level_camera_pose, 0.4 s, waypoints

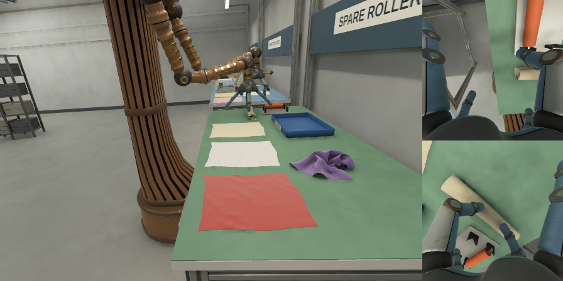R 228 314 1446, 0 100 0, 7 0 100, 59, tips 0 -40 179, 146 0 157, 0 39 178, -146 0 157. L 319 254 1653, 0 100 -1, 58 0 -81, 140, tips 0 80 178, 140 0 163, 0 -79 179, -146 0 157. Base. Camera 1186, -2 34 94, 100 7 0
R557578611500600500507500600059t500500500i500500500m500500500r500500500 L580564663500600499558500419140t500500500i500500500m500500500r500500500 B500500500

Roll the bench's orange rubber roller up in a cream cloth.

R560578611500600499509501600058 L580564663500600500558500419140i505500495
